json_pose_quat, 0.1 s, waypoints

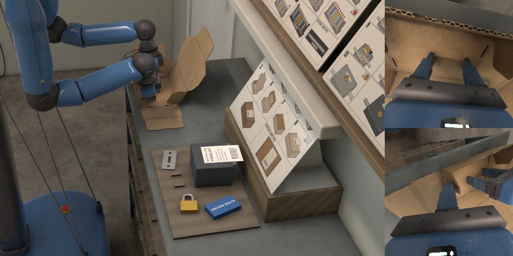R 419 -25 54, 14 50 -85, 2 86 51, 0. L 461 113 16, 13 0 -99, 2 100 0, 66. Base. Camera 160 -1668 1124, 20 79 -59, 97 -22 3
{"right": {"position": [0.419, -0.025, 0.054], "rotation": [0.067, 0.027, 0.962, 0.264], "gripper": 0.000}, "left": {"position": [0.461, 0.113, 0.016], "rotation": [0.067, 0.011, 0.998, 0.000], "gripper": 0.066}, "base": [0.000, 0.000, 0.000]}

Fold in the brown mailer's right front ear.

{"right": {"position": [0.420, -0.002, 0.053], "rotation": [0.068, 0.028, 0.960, 0.272]}, "left": {"position": [0.461, 0.113, 0.002], "rotation": [0.067, 0.011, 0.998, 0.001]}}
